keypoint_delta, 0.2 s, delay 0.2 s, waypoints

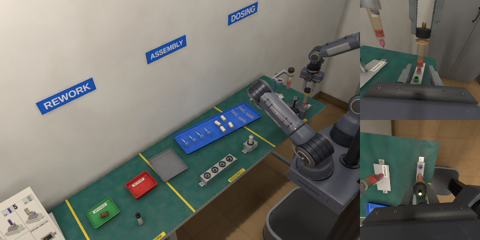R 640 1019 1303, 0 100 -1, 76 -1 -65, 33. L 609 1105 1267, 63 26 73, 76 0 -65, 44. Base. Camera 1985, -6 67 74, 100 10 0

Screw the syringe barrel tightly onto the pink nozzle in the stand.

R500502497545499511454500494 L500500500 B500499500
